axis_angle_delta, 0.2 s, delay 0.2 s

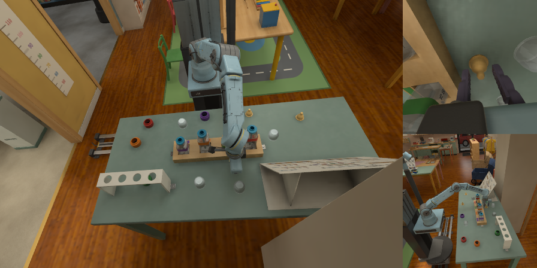R 720 121 33, 0 0 -100, 100 -1 0, 38. Base. Camera 1086 76 806, -56 -10 -82, 2 99 -13

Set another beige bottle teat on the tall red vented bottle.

position: 0.3 0.1 -1.5; rotation: 0.19 -0.98 -0.01 0.2
